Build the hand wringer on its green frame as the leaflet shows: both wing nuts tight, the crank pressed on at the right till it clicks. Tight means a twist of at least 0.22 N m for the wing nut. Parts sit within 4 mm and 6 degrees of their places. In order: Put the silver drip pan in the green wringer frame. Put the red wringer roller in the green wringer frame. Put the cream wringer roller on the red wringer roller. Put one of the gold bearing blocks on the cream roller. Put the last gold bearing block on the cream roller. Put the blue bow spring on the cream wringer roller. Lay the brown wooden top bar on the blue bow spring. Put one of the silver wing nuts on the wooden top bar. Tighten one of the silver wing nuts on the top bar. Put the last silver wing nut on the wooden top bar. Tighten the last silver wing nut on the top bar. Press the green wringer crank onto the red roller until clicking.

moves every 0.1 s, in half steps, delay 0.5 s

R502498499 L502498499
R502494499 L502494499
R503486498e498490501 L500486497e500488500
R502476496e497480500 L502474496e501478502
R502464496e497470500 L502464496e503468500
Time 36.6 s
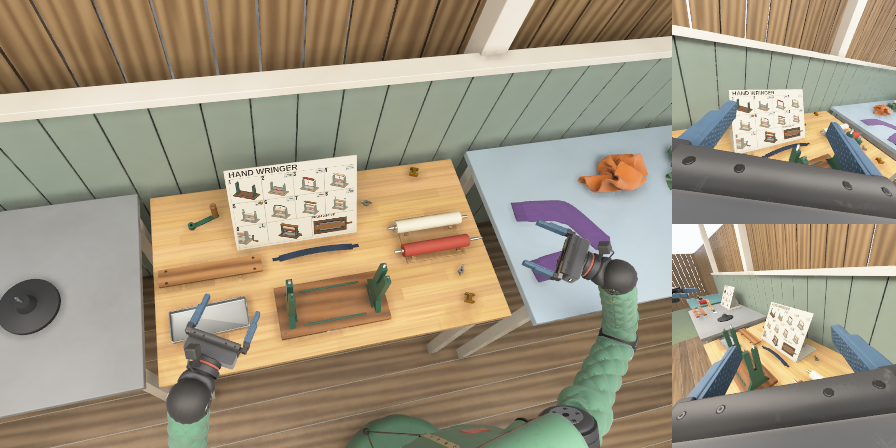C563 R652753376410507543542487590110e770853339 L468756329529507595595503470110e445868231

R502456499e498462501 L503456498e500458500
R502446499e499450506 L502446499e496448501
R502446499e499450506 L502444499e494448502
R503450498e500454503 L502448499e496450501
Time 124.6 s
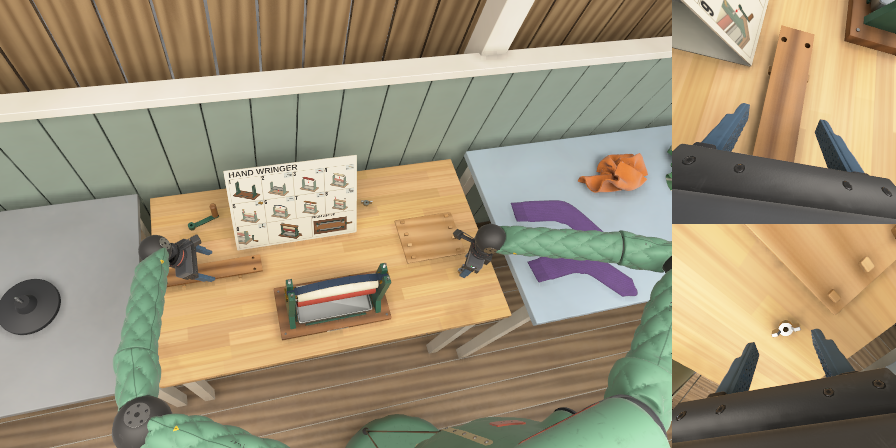C563 R647851398500600499539500592066e762756365 L436850388558580513522500402082e430763263

L500540497
L502538499
L500530497
L502522496
L503508498
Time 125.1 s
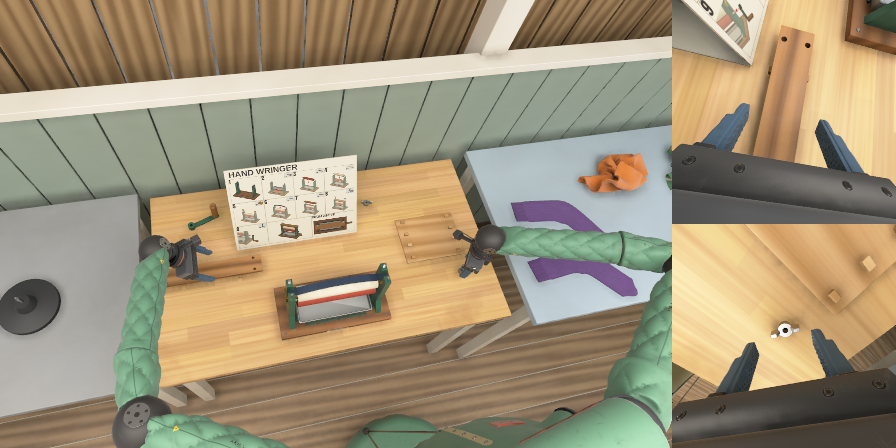C563 R647852398500600500539500592066e762756365 L435851388558580513522500402082e430763263

hold
hold
L502496499500498500460
hold
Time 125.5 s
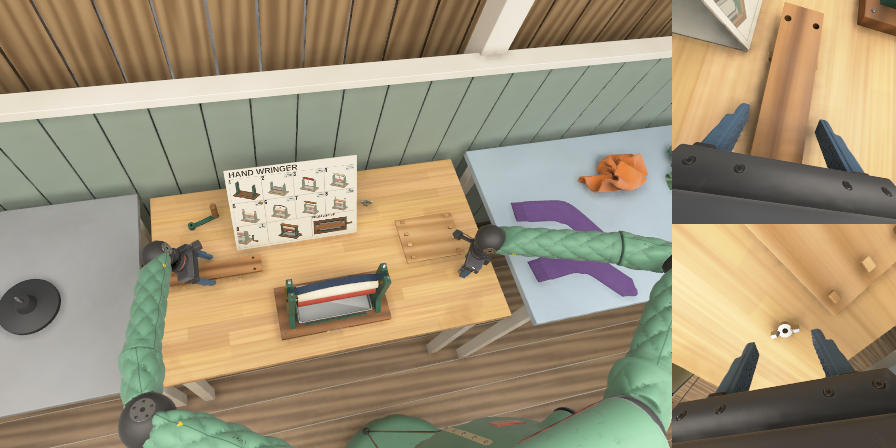C563 R647852398500600500539500592066e762756365 L435860388558580513522500402082e431768265

hold
hold
hold
hold
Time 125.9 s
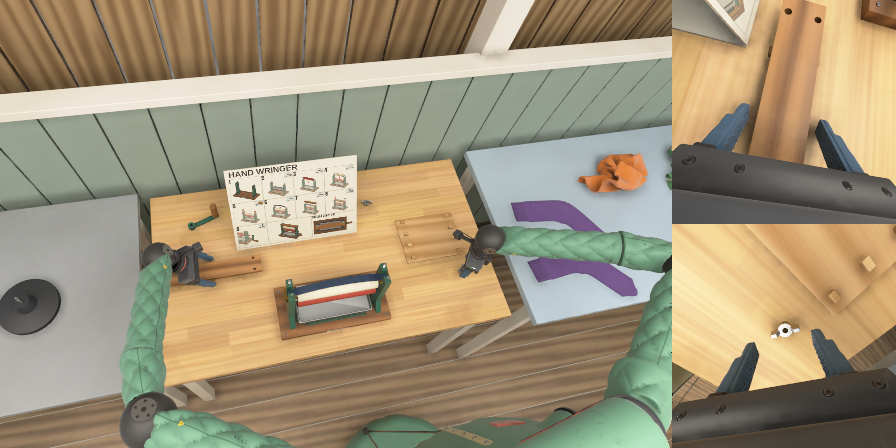C563 R647852398500600500539500592066e762756365 L435861388558580513522500402082e431768266

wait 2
L504474499
L509448498
L519426495e495472496
L531414491e493466491
L549410488
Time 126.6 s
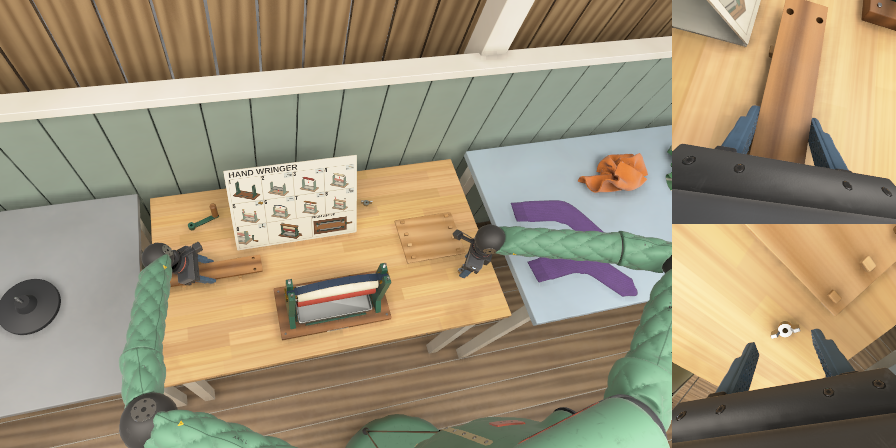C563 R647852398500600500539500592066e762756365 L435861388558580514523500403058e431768265

L562412485
L569412485
R502498499 L572410485
L571410483
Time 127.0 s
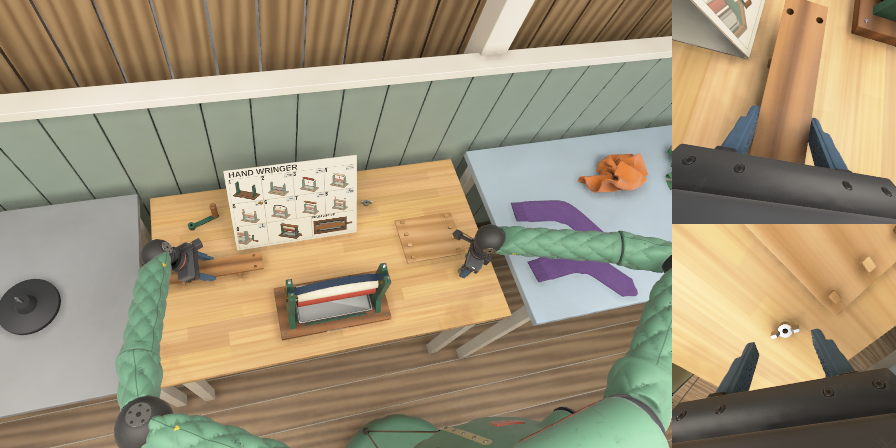C563 R646852398500600500539500592066e762756365 L437853387558580514523500403058e429764262

L573408484e497474492
L574410481e498472497
L573410484
L575414483
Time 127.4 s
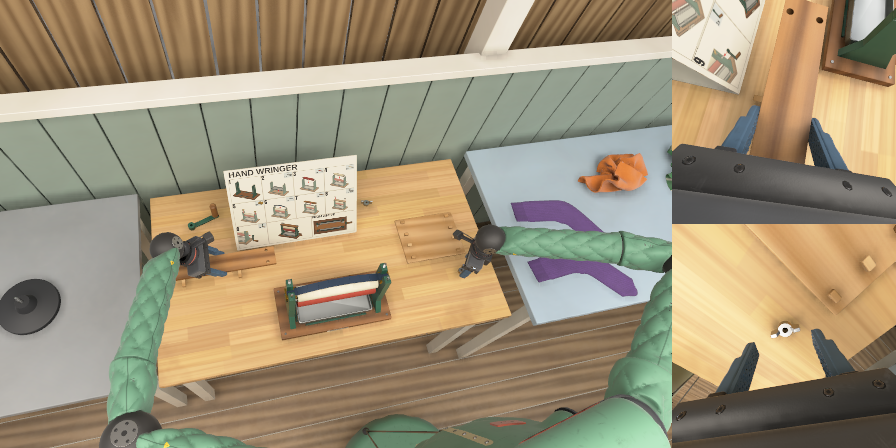C563 R647852398500600500539500592066e762756365 L449835385558581514523500403058e427757254

L579418482
L585428480
L593438479e500484513
L604452478500502500500e502488519
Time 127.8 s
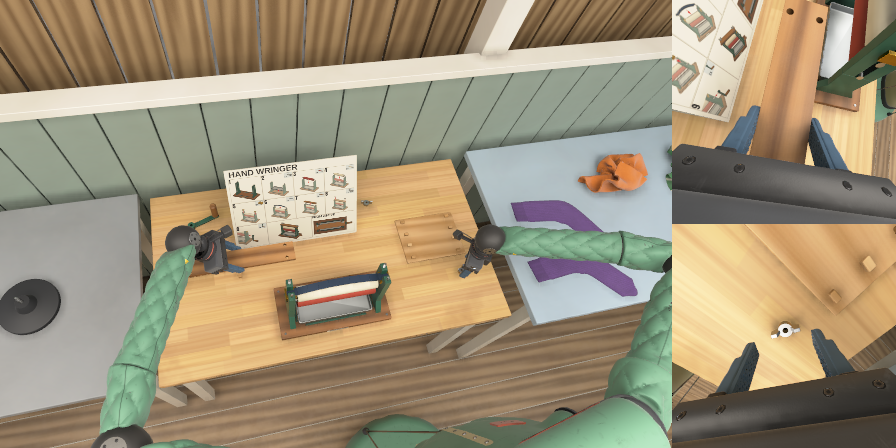C563 R647852398500600500539500592066e762756365 L464816381558581514523500403058e425750248

L608466477e504492525
L612482474e504494528
L609492474e506496534
L610504473e505502536
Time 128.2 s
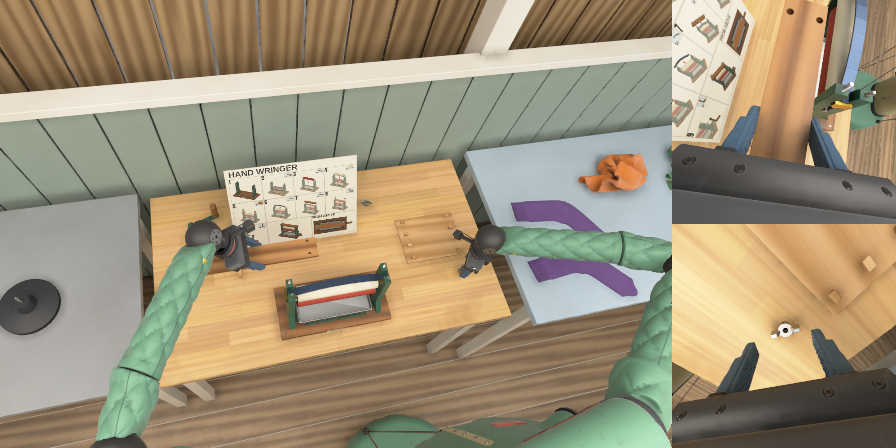C563 R647852398500600500539500592066e762756365 L480800377558581514523500403058e425746245

Re489498509 L609508474e507504542
L606510476e507502545
L597510478
L571516483
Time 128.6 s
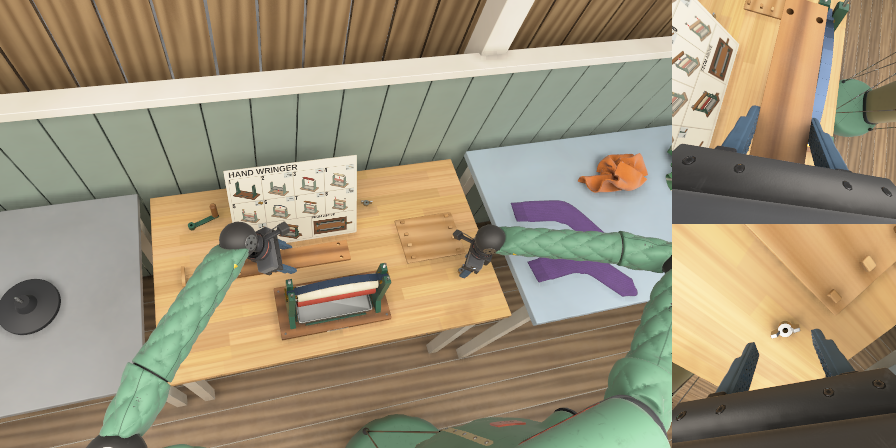C563 R647852398500600500539500592066e762756365 L502793372557581513522500403058e425743247

L538520491
L515516493
hold
hold
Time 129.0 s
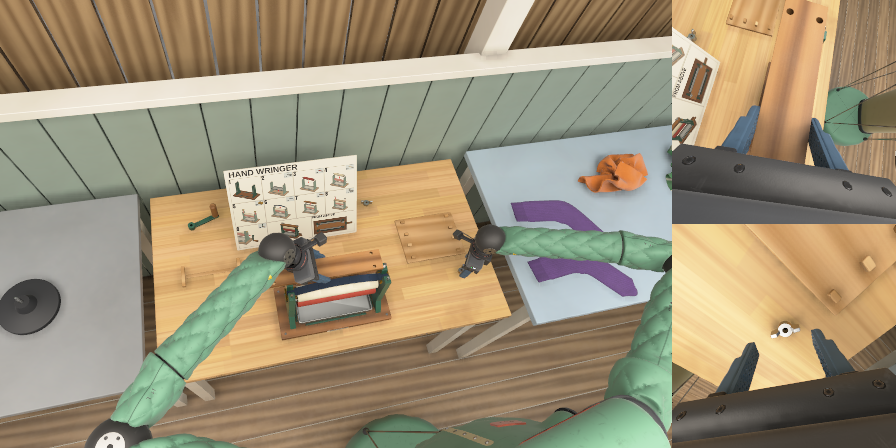C563 R647852398500600500539500592066e762755365 L525795367558581513522500403058e426743253

hold
hold
hold
hold
